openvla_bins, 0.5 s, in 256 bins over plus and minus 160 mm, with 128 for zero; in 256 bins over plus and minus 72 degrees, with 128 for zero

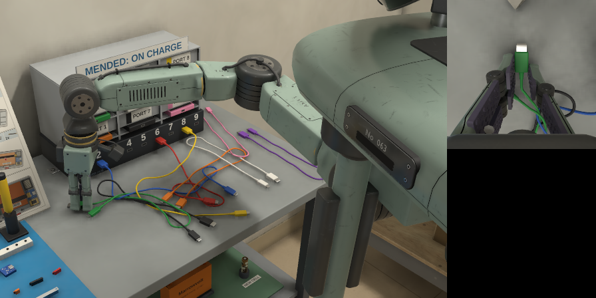R -302 108 1185, -10 85 52, -1 -52 85, 16. Base. Camera 737, 2 -85 -52

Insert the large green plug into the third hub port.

129 120 124 128 128 128 0 128 128 128
